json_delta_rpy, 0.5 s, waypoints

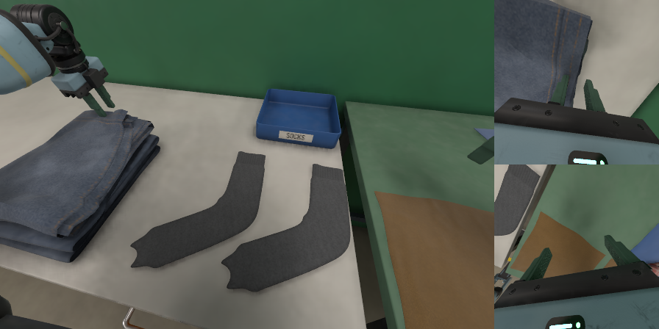R 554 -347 1015, 13 1 -99, 70 -71 9, 100. L 667 508 928, 16 0 -99, 99 -5 16, 30. Base. Head 10 45. Camera 221 14 1223, 70 12 -71, 17 -98 0

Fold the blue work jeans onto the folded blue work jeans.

{"right": {"position": {"x": -0.2, "y": 0.5, "z": 0.3}}, "left": {"position": {"x": -1.6, "y": 0.8, "z": 24.7}, "rotation": {"roll": 0.2, "pitch": -0.2, "yaw": 0.0}, "grip": 0.45}, "head": {"pan": -0.1, "tilt": 0.1}}
